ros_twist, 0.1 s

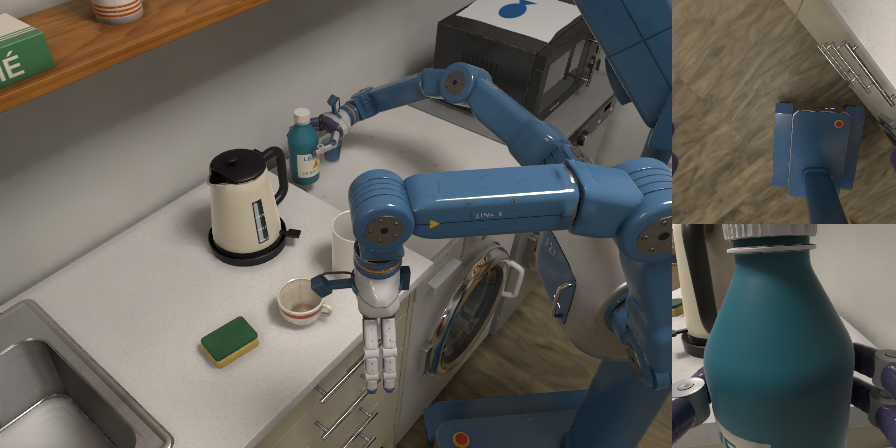R 628 -547 147, 76 64 -10, 64 -77 0, 71, tips 0 -46 145, 12 43 146, -12 42 147. L 548 225 342, 0 0 -100, 0 -100 0, 126, tips 0 75 145, 12 -74 147, -12 -74 147. Camera 633 733 1015, -5 -74 -67, -100 7 -1

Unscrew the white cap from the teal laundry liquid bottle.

right_twist: {linear: {x: -0.003, y: -0.007, z: 0.083}, angular: {x: 0.00, y: 0.00, z: 0.00}}
right_gripper: {position: 0.056}
right_thumb: {thumb_x: 0.000, thumb_y: 0.000, thumb_z: 0.000}
right_index: {index_x: 0.000, index_y: 0.000, index_z: 0.000}
right_middle: {middle_x: 0.000, middle_y: 0.000, middle_z: 0.000}
left_twist: {linear: {x: 0.000, y: 0.000, z: 0.086}, angular: {x: 0.00, y: 0.00, z: 0.00}}
left_gripper: {position: 0.126}
left_thumb: {thumb_x: 0.000, thumb_y: 0.000, thumb_z: 0.000}
left_index: {index_x: 0.000, index_y: 0.000, index_z: 0.000}
left_middle: {middle_x: 0.000, middle_y: 0.000, middle_z: 0.000}
